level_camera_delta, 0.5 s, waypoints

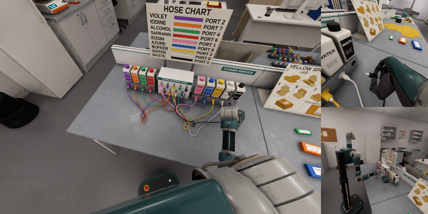R 441 633 370, 5 88 48, 99 0 -12, 1, tips 17 35 106, 19 57 108, 7 45 62, -10 43 56, -22 42 51. Base. Head -15 56. Camera 1514, 0 83 56, 100 0 0

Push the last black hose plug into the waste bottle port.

R533530540500516500499t502517491i503485491m500500500r500500499l500500500 B500500500
